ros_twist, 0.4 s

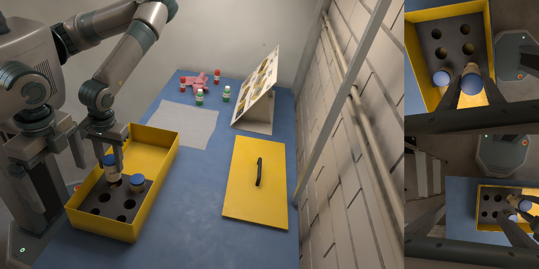R 446 -274 254, 0 0 -100, 0 100 0, 128. L 430 -79 121, -1 0 -100, -100 -8 1, 47. Base. Camera 860 -576 765, -21 75 -63, 94 32 6

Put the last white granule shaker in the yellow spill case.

right_twist: {linear: {x: 0.000, y: 0.000, z: 0.000}, angular: {x: 0.00, y: 0.00, z: 0.00}}
right_gripper: {position: 0.128}
left_twist: {linear: {x: 0.000, y: 0.000, z: -0.007}, angular: {x: 0.00, y: 0.00, z: 0.00}}
left_gripper: {position: 0.043}
cmd_vel: {linear: {x: 0.000, y: 0.000}, angular: {z: 0.000}}
